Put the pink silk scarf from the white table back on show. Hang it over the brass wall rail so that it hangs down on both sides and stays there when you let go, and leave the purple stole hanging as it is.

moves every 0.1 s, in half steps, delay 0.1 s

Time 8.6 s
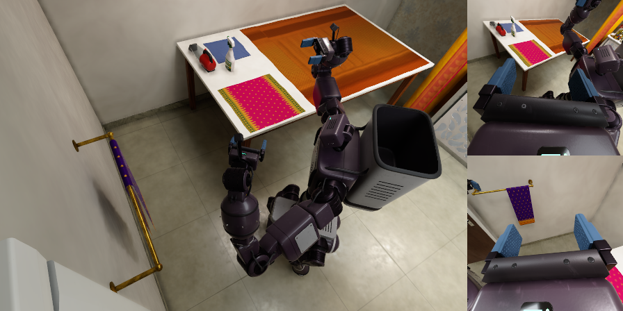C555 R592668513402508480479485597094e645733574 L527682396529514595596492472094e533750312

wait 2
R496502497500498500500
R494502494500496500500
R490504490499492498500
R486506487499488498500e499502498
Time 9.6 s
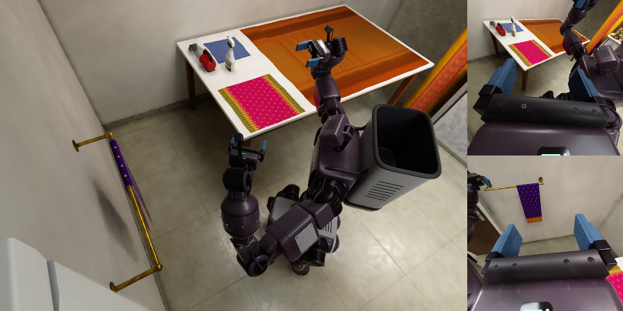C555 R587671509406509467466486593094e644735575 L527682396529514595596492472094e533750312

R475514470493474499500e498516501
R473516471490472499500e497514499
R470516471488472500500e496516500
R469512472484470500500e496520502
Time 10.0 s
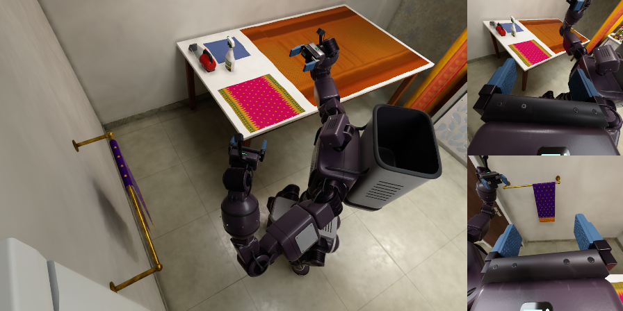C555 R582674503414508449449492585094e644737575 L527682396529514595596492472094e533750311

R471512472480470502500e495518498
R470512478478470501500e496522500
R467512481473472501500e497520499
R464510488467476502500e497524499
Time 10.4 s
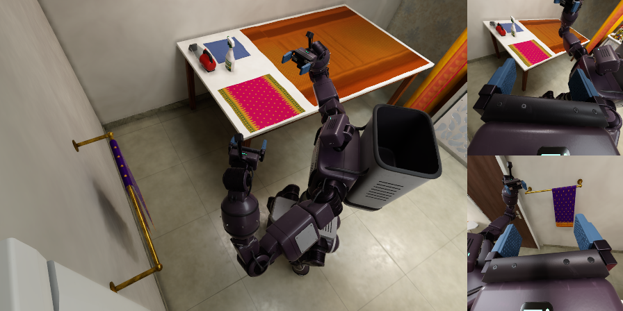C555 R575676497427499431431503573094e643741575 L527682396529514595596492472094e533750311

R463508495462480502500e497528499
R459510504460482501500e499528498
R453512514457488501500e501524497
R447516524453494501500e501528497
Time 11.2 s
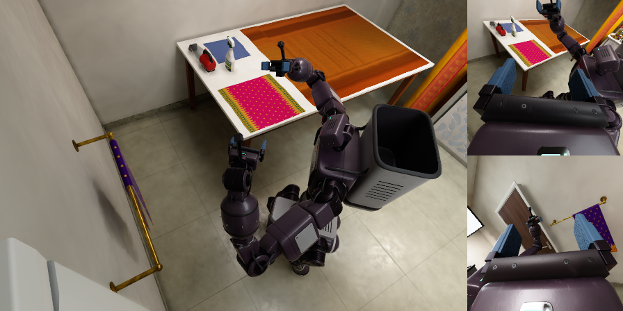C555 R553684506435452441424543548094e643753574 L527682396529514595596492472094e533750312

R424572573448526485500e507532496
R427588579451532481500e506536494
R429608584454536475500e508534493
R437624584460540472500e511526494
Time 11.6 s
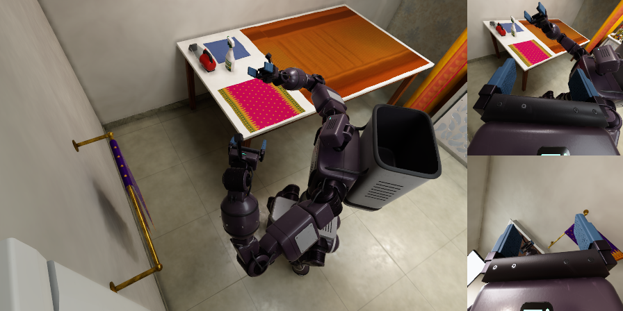C555 R539699519422446470438565543094e644759573 L527682396529514595596492472094e533750311

R445640582464544467500e511526494
R455654581470548462500e511526494
R470662578476550456500e510528493
R484670575485550451500e509530491
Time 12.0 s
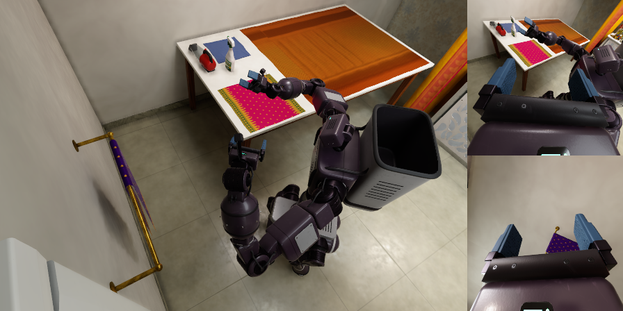C555 R529728536407464509470587539094e646765571 L527682396529514595596492472094e533750311

R495670571493550449500e506530490
R508672564502548444500e503532489
R519666556506544440500e501532490
R531662545509538436500e499532489
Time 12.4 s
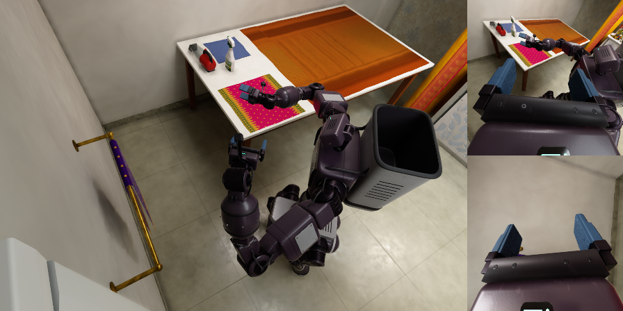C555 R528763550409500542518591539094e648772569 L527682396529514595596492472094e534750311

R541652537510534435500e499528489
R548642531513528436500e500524491
R556630524511524437500e500520491
R562618518509522441500e501518493
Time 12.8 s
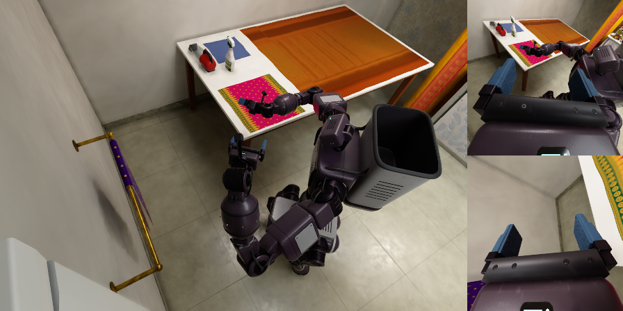C555 R539798558432536564568564535094e648779567 L527682396529514595596492472094e533750312

R563602516508518443500e501514493
R564590513508516448500
R560574510508514452500
R558564507507512458500
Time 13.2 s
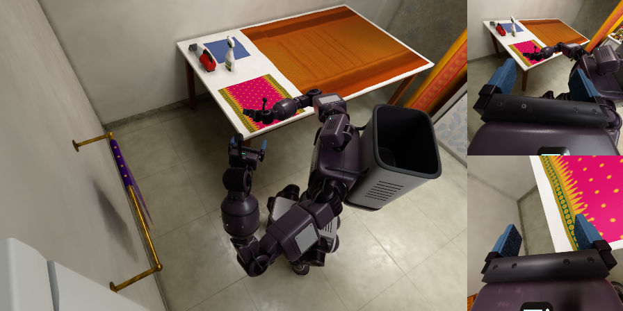C555 R552817561458553573590532529094e648781566 L527682396529514595596492472094e533750311

R553552505504510461500
R548544504502508467500
R538534502504506473500
R530526502504504477500
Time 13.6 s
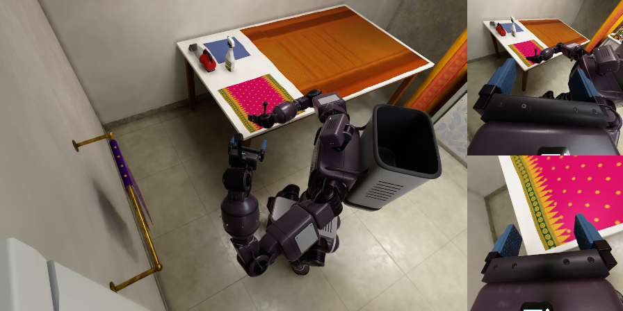C555 R561826562474559576596511525094e649782565 L527682396529514595596492472094e533750312

R523516501502504483500
R514510501501502490500
R507506501500502496500
hold
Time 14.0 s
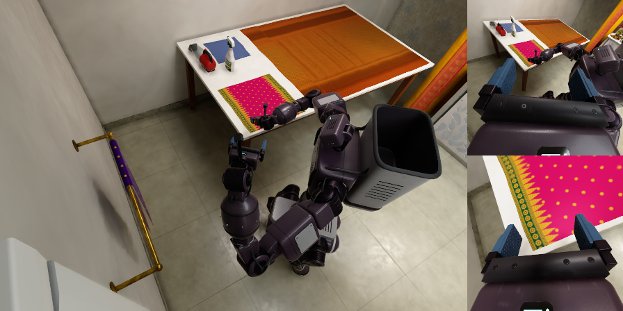C555 R565829562481560578597500523094e649782565 L527682396529514595596492472094e533750312

hold
R500498500500500500476
R496510505
R492528514
R487548523501500502500
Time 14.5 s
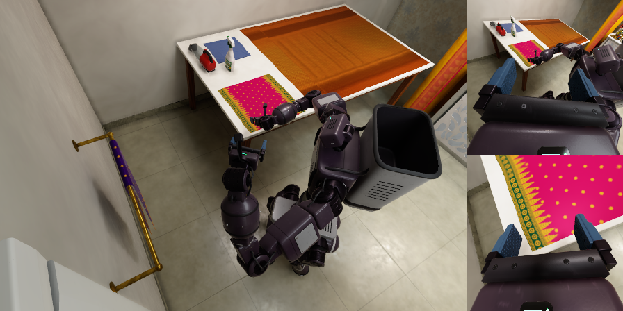C555 R564831562482560578597500523094e648783565 L527682396529514595596492472094e533750312

R486560528
R487558526
R488548520
R493534513
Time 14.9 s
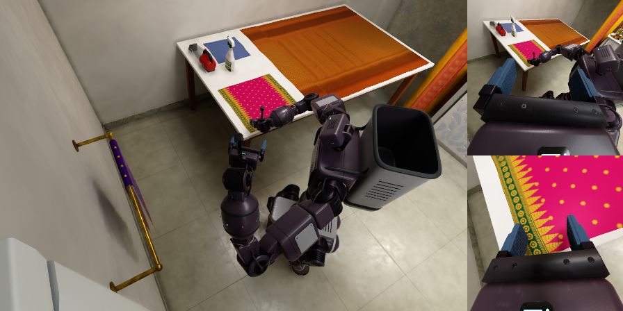C555 R562842568482560578597500522070e647787563 L527682396529514595596492472094e533750311

R497522506
R500514500
R500512500
R500512500
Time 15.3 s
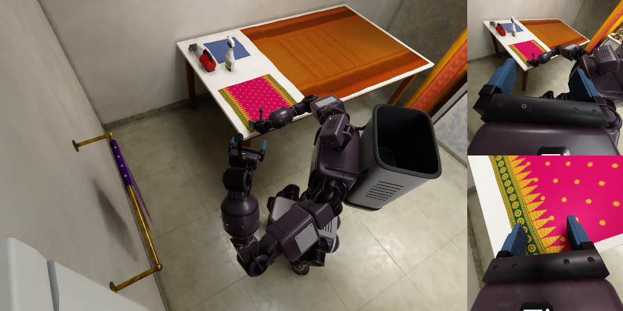C555 R561847569482560578597500523070e646789561 L527682396529514595596492472094e533750312

R500512500
R500512500
R500512500
R500512500
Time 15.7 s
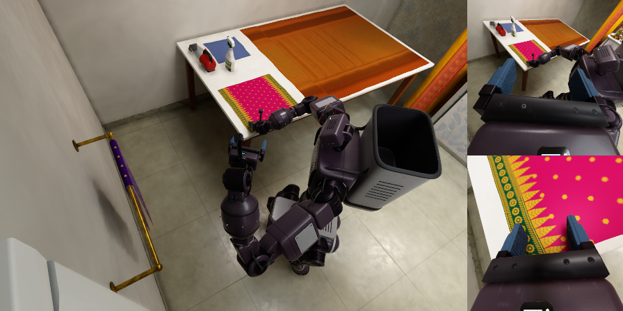C555 R561850569482560578597500522070e646791560 L527682396529514595596492472094e533750312

R500512500
R502514499
R502514499499500498460
R500514500499500498490
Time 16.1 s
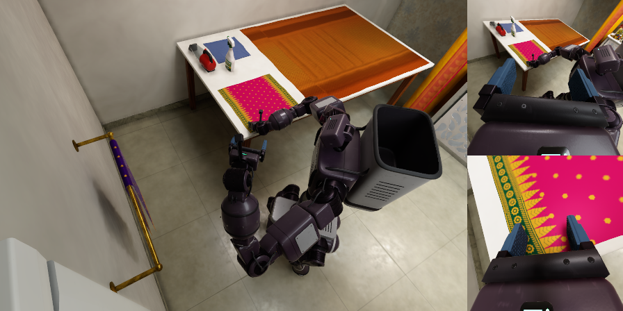C555 R561850569481559579597501522070e646791560 L527682395529514595596492472094e533750311

R500514500497500499490
R502512499496500497490
R503512501496500497490
R503512501499500498490
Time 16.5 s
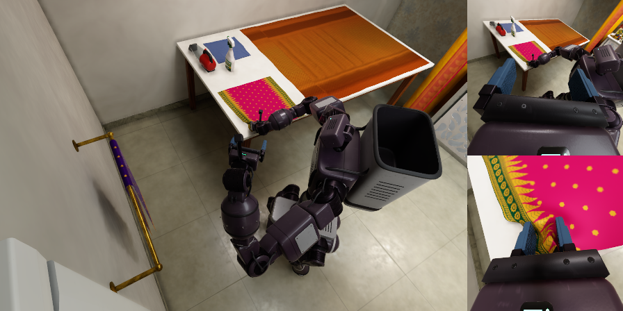C555 R561850569482559578597501522044e645791560 L527682395529514595596492472094e533750311

R503512501499500498490
R502512499497500499490
R503512501497500499490
R503512501499498498490
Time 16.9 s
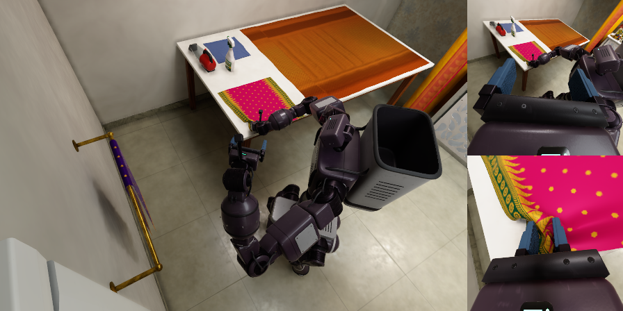C555 R561850569481559578597501522027e646791560 L527682395529514595596492472094e533750312

hold
R502512499497500499491
R502512499497500499491
hold
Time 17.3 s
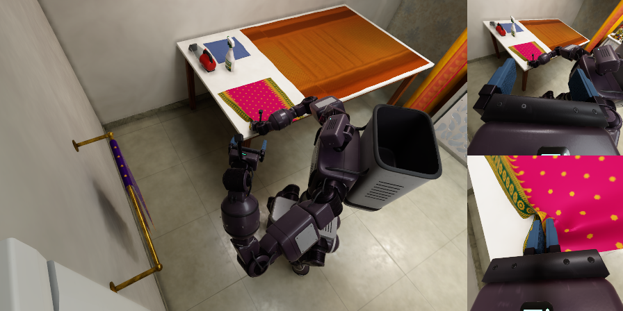C555 R561850569481559578597501523008e646791560 L527682395529514595596492472094e533750312

hold
hold
hold
hold
hold
hold
R502514499
hold
R502512499
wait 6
R503514501
hold
R502512499
hold
hold
hold
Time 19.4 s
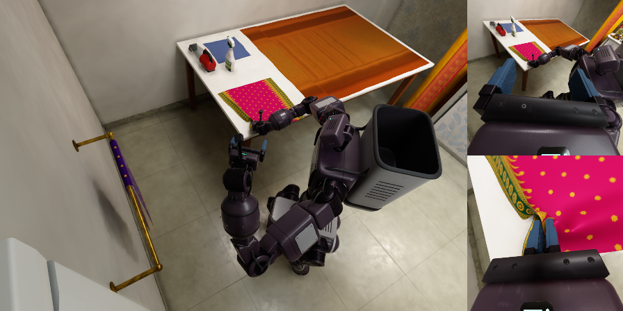C555 R561850569481559579597501523008e646791560 L527682395529514595596492472094e533750312

R502514499
hold
hold
R502512499
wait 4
R503514501
hold
hold
R502512499
hold
hold
R502514499
hold
hold
hold
R502506499 L501494502
R500494500e503488496 L503482501e507478496
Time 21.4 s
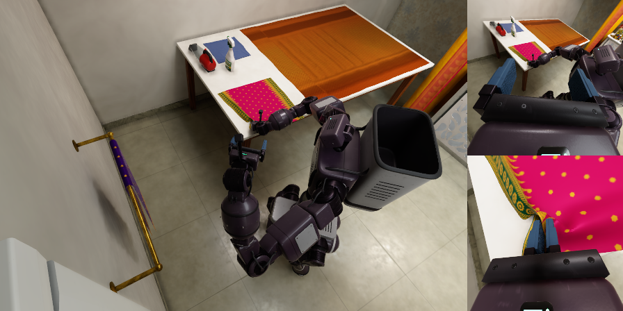C555 R561850569481559579597501523008e646791560 L527682395529514595596492472094e533750312

R499474503498500501495e502472492 L504464500501500502500e515460494
R498452501e504456491 L508450498e518446495
R504444498e503450494 L504446498e514440497
R502446499e504452495 L494448501e511442499
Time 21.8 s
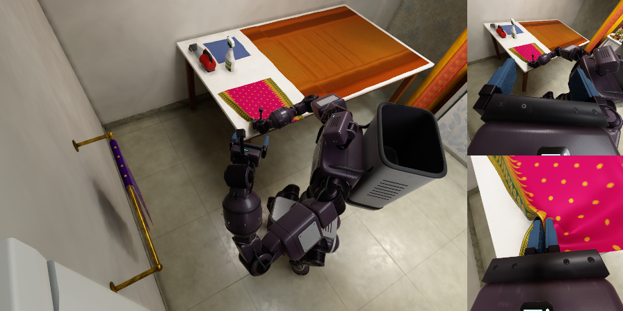C555 R560844569480559578597501523007e646786559 L529675395529514595596493472094e535742311

R501456502499502498500e503456496 L492456502e509448500
R502462499e502460495 L498462501e509456500
R502462499e500460496 L498464501e508458498
R500464500e502460495 L496464500499500498500e506458499
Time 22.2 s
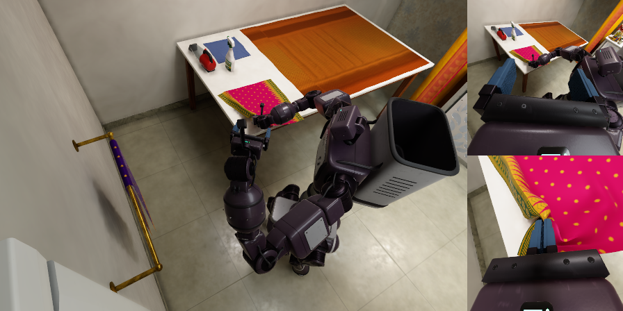C555 R561834569481560578597501522002e647776558 L528665395529514595596493472094e537731310

R500464500499500498500e501458497 L496462502e504456498
R502462499e501458497 L496460502e504456498
R502462499e502458499 L498462501e503458496
R500468500e501462497 L497468499e503464494
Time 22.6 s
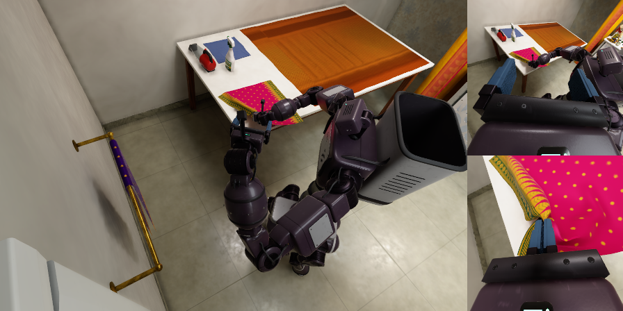C555 R561826569482560578597500522002e647768558 L527657396529514595596492472094e538722310

R500480500e498476496 L500480500e505476493
hold
hold
L500500500
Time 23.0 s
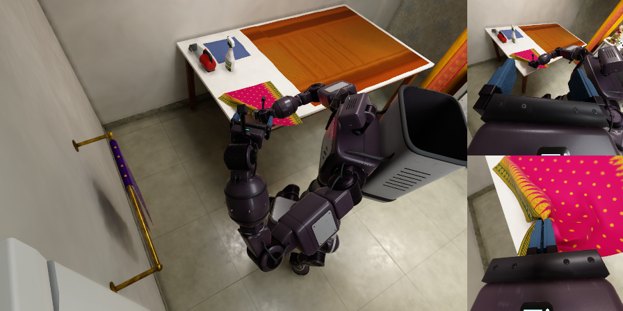C555 R561822569482560578597500522002e647763557 L527652396529514595596492472094e539717309

hold
hold
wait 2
E505495
E526474
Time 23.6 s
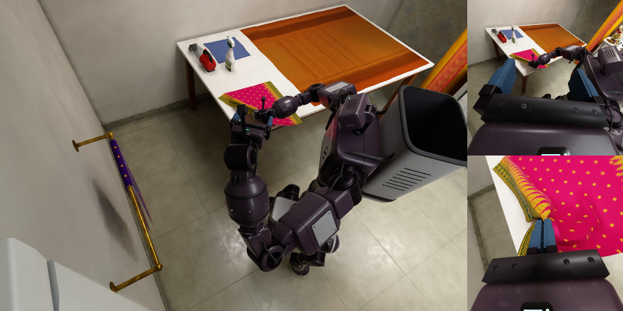C555 R561822569482560578597500522002e647763557 L527652396529514595596492472094e539717309

E559443
E591411
E612392
E612391
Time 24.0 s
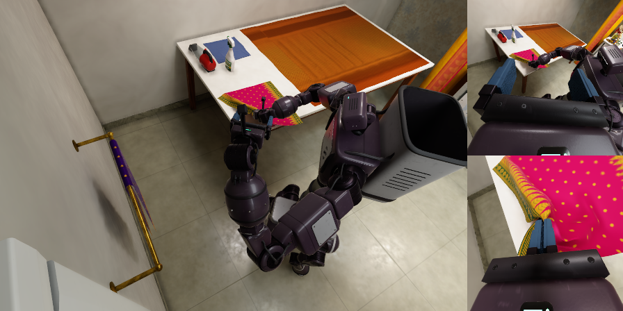C555 R561822569482560578597500522002e647763557 L527652396529514595596492472094e539717309

E592410
E558443
hold
hold
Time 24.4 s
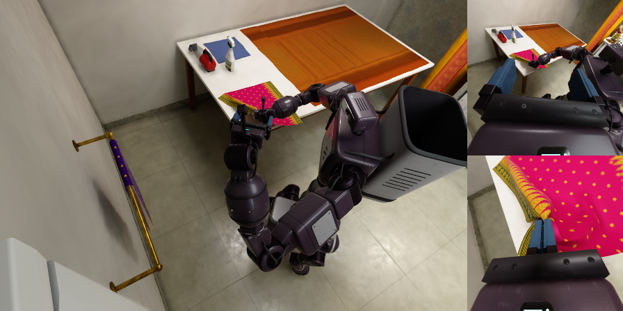C555 R561822569482560578597500522002e647763557 L527652396529514595596492472094e539717309

hold
hold
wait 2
R494488497500492500500
R489472494502486502500
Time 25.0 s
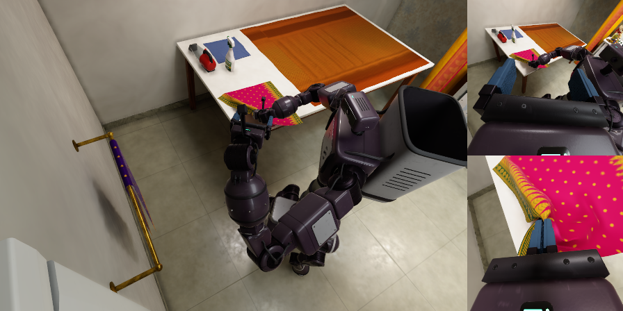C555 R561822569482560578597500522002e647763557 L527652396529514595596492472094e539717309

R483450492501478504500
R478436487501470504500
R474424486501464504500
R472420484501462504500
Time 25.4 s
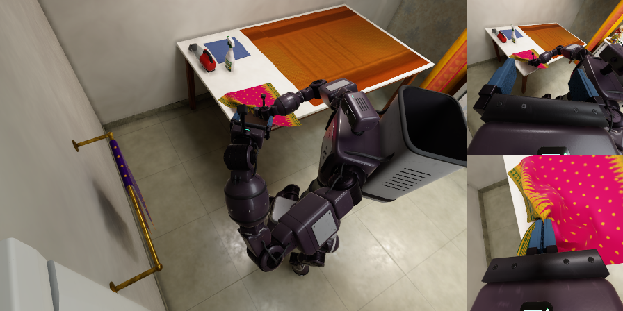C555 R557811567467559574592502540002e650754563 L527652396529514595596492472094e539717309

R470418482501460504500
R470418482501460504500
R472418482501460504500
R472418482501460504500
